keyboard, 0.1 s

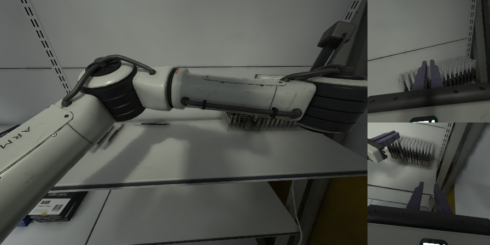R 470 53 144, -6 67 74, 100 0 8, 30. L 265 83 392, 32 9 94, 95 -2 -32, 10. Base. Head 13 31. Camera 1366, 0 51 86, 100 0 0

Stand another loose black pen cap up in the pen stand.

L> a1 f5 x9
